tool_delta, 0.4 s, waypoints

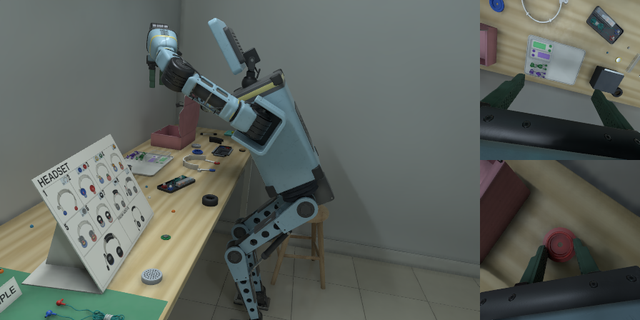R -311 561 2279, -31 92 -24, -62 -1 79, 43. L -334 207 1618, 0 100 0, -12 0 -99, 110. Base. Camera 586, 3 30 95, 99 -10 0

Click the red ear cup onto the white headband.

R499500494500500500490 L500500500 B500500500
